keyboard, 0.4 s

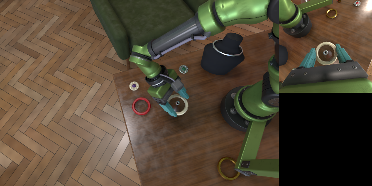R 98 559 183, 52 76 -38, -58 0 -81, 66. Camera 675, -6 93 37, 100 6 0

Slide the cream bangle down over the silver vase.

> f61 x16
